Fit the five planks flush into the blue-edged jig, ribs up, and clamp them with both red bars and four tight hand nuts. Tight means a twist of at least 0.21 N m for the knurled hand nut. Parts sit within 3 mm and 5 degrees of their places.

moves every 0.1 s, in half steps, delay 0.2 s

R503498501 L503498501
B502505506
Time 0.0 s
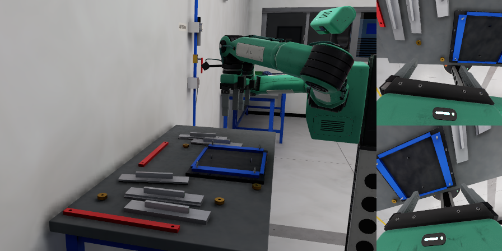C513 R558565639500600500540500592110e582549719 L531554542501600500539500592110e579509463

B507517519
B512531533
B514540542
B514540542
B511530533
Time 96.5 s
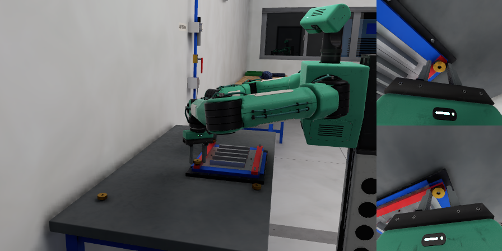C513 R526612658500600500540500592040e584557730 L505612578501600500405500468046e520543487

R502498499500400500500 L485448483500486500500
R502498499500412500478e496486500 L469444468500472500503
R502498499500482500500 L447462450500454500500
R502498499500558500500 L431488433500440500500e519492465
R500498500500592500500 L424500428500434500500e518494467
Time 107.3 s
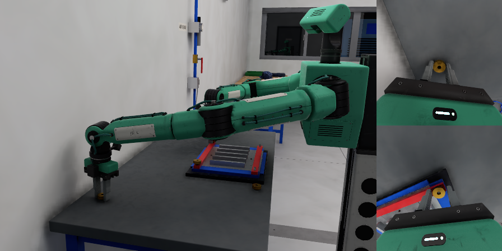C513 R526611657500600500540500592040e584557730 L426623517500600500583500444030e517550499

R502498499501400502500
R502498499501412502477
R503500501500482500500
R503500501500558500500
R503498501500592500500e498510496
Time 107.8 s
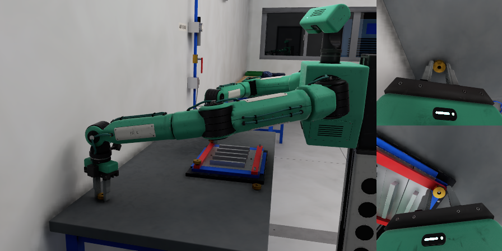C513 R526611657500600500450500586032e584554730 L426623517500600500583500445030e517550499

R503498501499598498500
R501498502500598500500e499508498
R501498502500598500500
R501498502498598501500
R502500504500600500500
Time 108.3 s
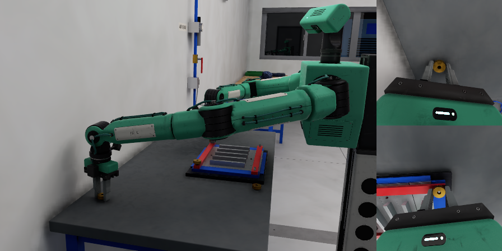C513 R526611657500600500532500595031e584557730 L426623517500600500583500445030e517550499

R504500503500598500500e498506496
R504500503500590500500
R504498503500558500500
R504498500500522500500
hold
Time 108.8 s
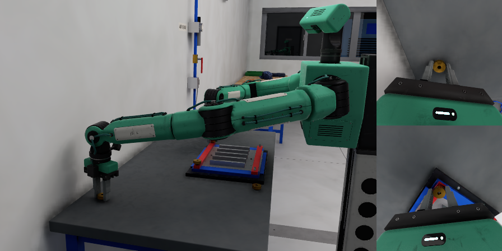C513 R526611657500600500591500542032e585559729 L425623517500600500583500445030e517550499

hold
R504498500500528500500
R504498500500554500500
R504498503500540500500
R504500503500516500500
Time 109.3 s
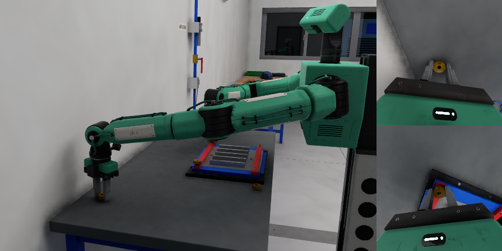C513 R526611657500600500598500520032e585560729 L425623517500600500583500445030e517550499

hold
hold
R503500501500524500500
R503500501500542500500
R503500501500530500500
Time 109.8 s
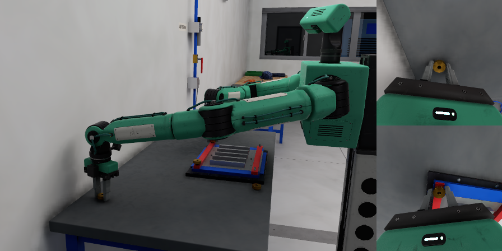C513 R526611657500600500600500507031e585561729 L426623517500600500583500445030e517550499

hold
hold
R503498501500458500515
R503498501500414500509e497484504
R504498500501398502500
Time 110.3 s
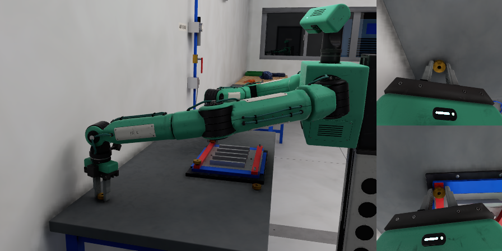C513 R526611657500600500599500487031e585562729 L426623517500600500583500445030e517550499

R504498500500398500500
R504498500500398500500
R504498500500398500500e496486502
R503498501501398502500
R500498500501398502500
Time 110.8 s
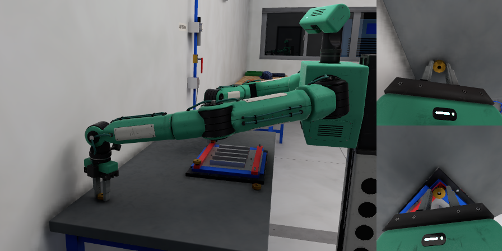C513 R526612657500600500565500576040e584557730 L426623517500600500583500445030e517550499

R502498499500398500500
R503498501500400500500e496486500
R503498501500400500500
R503498501500412500477
R503498501500484500500
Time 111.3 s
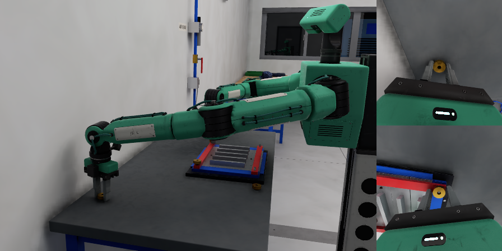C513 R526611657500600500474500597040e584554730 L426623517500600500583500444030e517550499

R503500501500558500500
R503498501500592500500e498508496
R501498502500598500500
R501500502500598500500
R501500502500598500500e499510498
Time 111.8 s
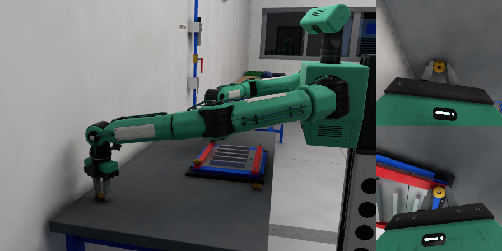C513 R526611657500600500496500600032e584556730 L426623517500600500583500445030e517550499

R503500501500598500500
R503498501498600501500
R504498503500598500500
R504498503500590500500e497508495
R504500503498558501500
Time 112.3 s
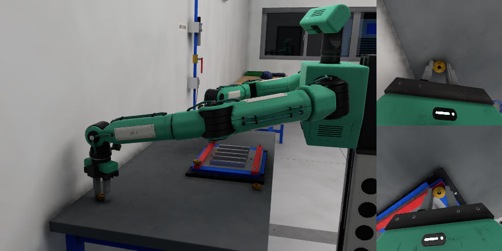C513 R526611657500600500577500563032e584559729 L425623517500600500583500445030e517550499

hold
R504500503500504500500
hold
hold
R504500503500528500500
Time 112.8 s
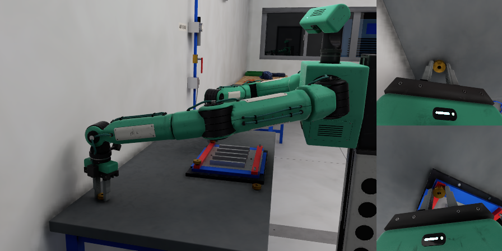C513 R526611657500600500594500533031e585559729 L426623517500600500583500445030e517550499

R504500503500554500500
R504498500500540500500
R504498500500516500500
hold
hold
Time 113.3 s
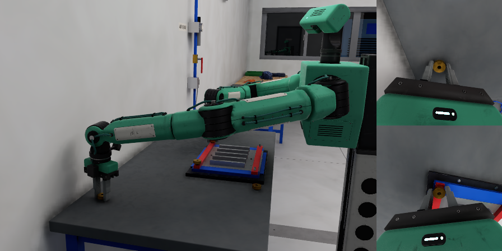C513 R526611657500600500600500509032e585561729 L425623517500600500583500444030e517550499

R504498500500522500500
R504498500500542500500
R503498501500530500500
R503498501500510500500
hold
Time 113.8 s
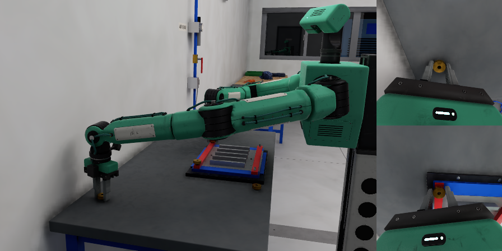C513 R526611657500600500600500492032e585562729 L425623517500600500583500445030e517550499

hold
R504498500500458500515e496490500
R504498500500414500509
R502498499501400502500
R503500501500400500500
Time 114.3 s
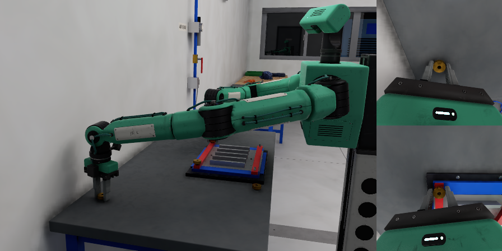C513 R526611657500600500600500509044e585560729 L426623517500600500583500444030e517550499

R503498501500400500500e496484500
R500498500500398500500
R502498499500398500500
R503498501501400502500
R503498501501400502500e496486500
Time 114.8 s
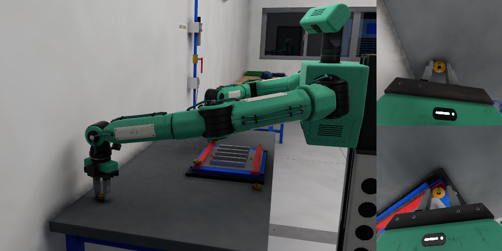C513 R526611657500600500557500582040e584557730 L426623517500600500583500444030e517550499

R503498501500400500500
R503498501500400500500
R503500501500412500477
R503498501500482500500
R503498501500558500500e496502497
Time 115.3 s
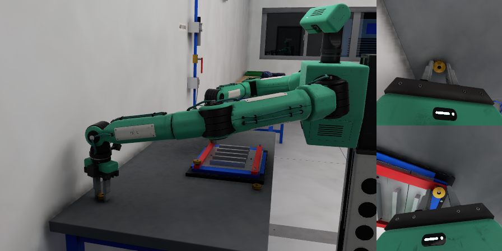C513 R526611657500600500465500594040e584554730 L426623517500600500583500445030e517550499

R501498502500592500500
R501498502500598500500
R501498502500600500500
R501498502500600500500e498508496
R501498502498598501500
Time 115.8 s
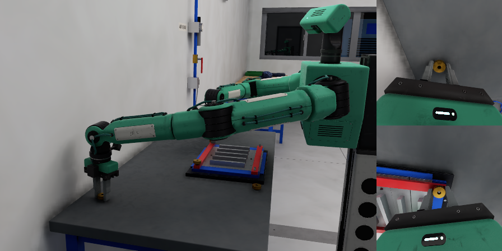C513 R526611657500600500504500600032e584556730 L426623517500600500583500445030e517550499

R504498503500600500500
R504500503500598500500
R503500501498590501500e502510499
R503500501498558501500
R504498503500522500500
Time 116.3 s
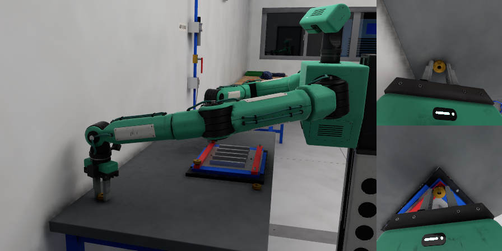C513 R526611657500600500587500549032e585559729 L426623517500600500583500445030e517550499

hold
R504498500
R504498500500504500500
R504498500500528500500
R504498500500550500500
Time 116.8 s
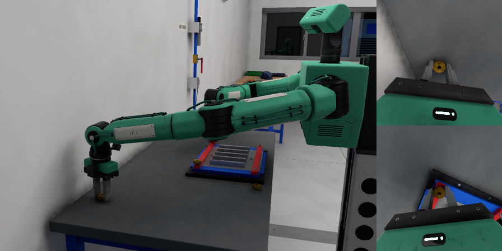C513 R526611657500600500595500532031e585559729 L425623517500600500583500445030e517550499

R504498503500540500500
hold
hold
R504498503500524500500
R504498503500542500500
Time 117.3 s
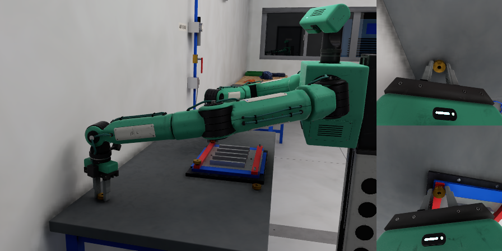C513 R526611657500600500600500508031e585561729 L425623517500600500583500445030e517550499

R504500500500530500500
hold
R504500500500502500500
hold
R504500500500494500515
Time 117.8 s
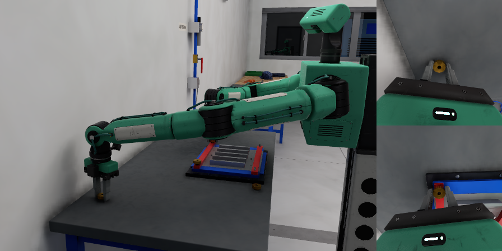C513 R526611657500600500599500487031e585562729 L426623517500600500583500445030e517550499

R504500500500458500509e496490500
R504498498500418500500
R500496500500400500500
R503500501500398500500
R503498501500400500500e496486500
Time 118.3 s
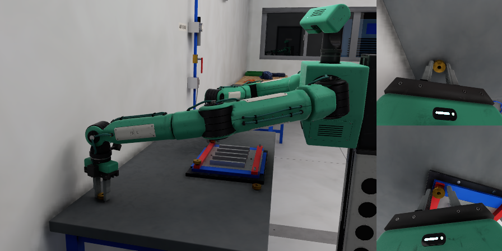C513 R526611657500600500596500528040e585560729 L426623517500600500583500444030e517550499

R502498499501400502500
R502498499501398502500
R503498501500398500500
R501498502500400500500e493482499
R503498501500400500500
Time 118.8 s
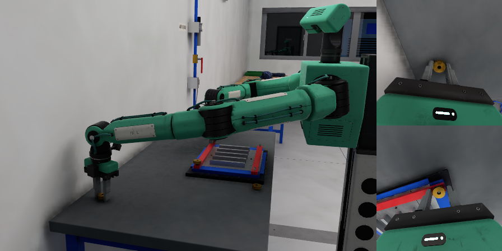C513 R526611657500600500531500595040e585557730 L426623517500600500583500445030e517550499

R503498501500400500500
R503498501501414502477
R503498501501482502500
R503498501500558500500
R502500499500592500500e495508494
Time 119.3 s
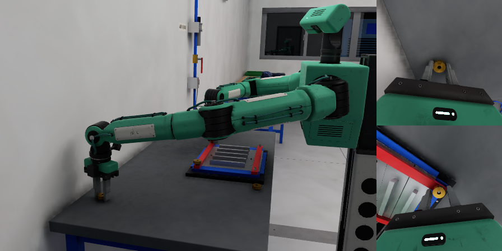C513 R526611657499600500454500589040e584554730 L426623517500600500583500445030e517550499

R502500499500596500500
R501498502500596500500
R501498502500598500500
R503498501498598501500e498506496
R504498503498598501500
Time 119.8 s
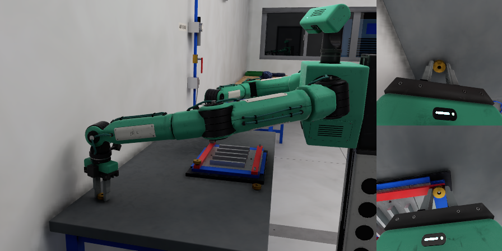C513 R526611657500600501532500595031e584556730 L426623517500600500583500445030e517550499

R504498503500598500500
R504498503500590500500
R503500501498558501500
hold
hold
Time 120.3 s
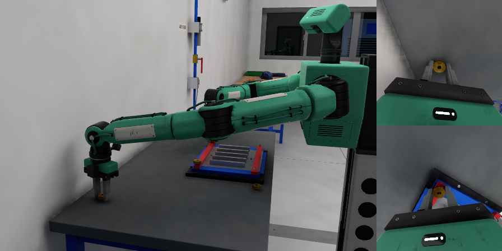C513 R526611657500600500593500537032e584559729 L425623517500600500583500445030e517550499

R504500503500500500500
R504500503500502500500
R504500503500512500500
R504500503500522500500
R503500501500518500500
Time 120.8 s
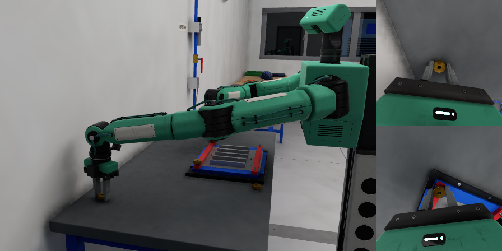C513 R526611657500600500596500529031e585560729 L426623517500600500583500445030e517550499

hold
R504498500
hold
R504498500500502500516
hold
hold
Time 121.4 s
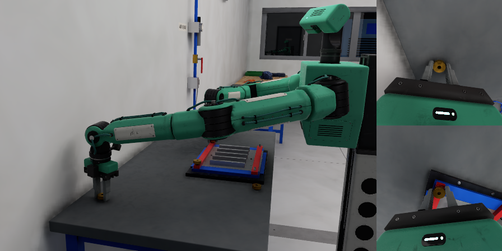C513 R526611657500600500597500523031e585560729 L425623517500600500583500445030e517550499

hold
R501498502
R501484502
R503466496500498500500
R509448481500484500500e481474493
R513442463500468500504e471470485
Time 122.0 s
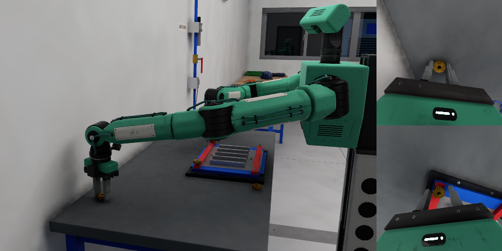C513 R526609657500600500598500522047e584559729 L425623517500600500583500445030e517550499

R521460437500448500500e460484472
R526484415500430500500e449496458
R529498407500422500500
R528504405500422500500
R529506407500422500500
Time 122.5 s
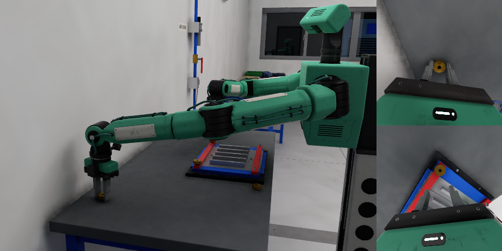C513 R530600644500600500582500557051e576555724 L426623517500600500583500445030e517550499

R529506407500422500504
R531506406500422500500
R531504406498422501500e452496430
R530504409498422501500
R530504409500422500500
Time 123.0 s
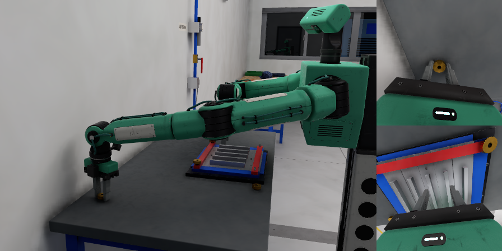C513 R538602615500600501512499599055e558556702 L425623517500600500583500445030e517550499

R529506407500422500500
R529506407498422501500
R532506408498420501504
R530504409500420500503
R529504407500422500500
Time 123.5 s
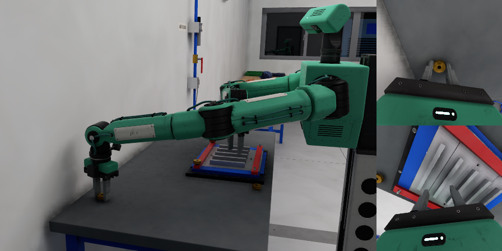C513 R544604591500600500447500585055e549555683 L425623517500600500583500445030e517550499

R529506407500422500500
R530506409498422501500
R530504409498422501500
R528504414498428501505
R526504424498436501500
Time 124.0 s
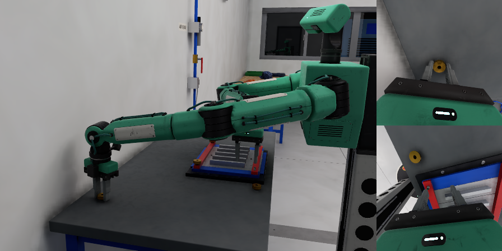C513 R552606565500600501403500525058e544554657 L425623517500600500583500445030e517550499

R520502444498450501497
R513500463500466500500e503492463
R508500483500484500500e501492479
R505498496498496501500
hold
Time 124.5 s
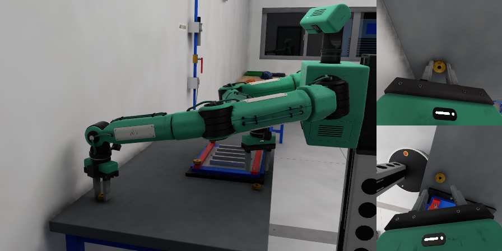C513 R557607546500600501404500471060e544552637 L426623517500600500583500445030e516550499

hold
hold
hold
R500514496
R498530490501500502497
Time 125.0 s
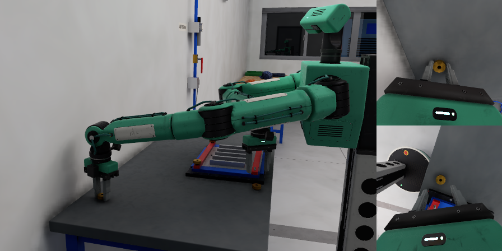C513 R557607545500600500405500469060e544552637 L426623517500600500583500445030e516550499

R499546487501500502507
R499556487500500500505
R501550493
R502534499
R501518502
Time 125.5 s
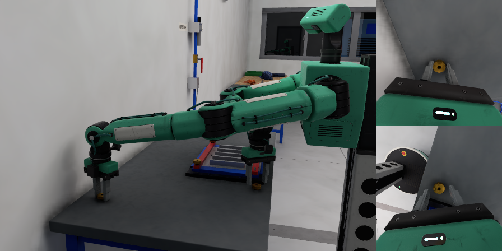C513 R556619542500600501405500469052e546558634 L425623517500600500583500445030e517550499

R501504502
hold
R503498501500500500489
hold
hold
hold
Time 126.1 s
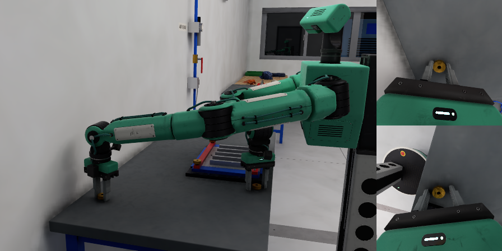C513 R556622542500600500405500469043e546560634 L426623517500600500583500445030e516550499

R503498501498500501476
hold
hold
hold
hold
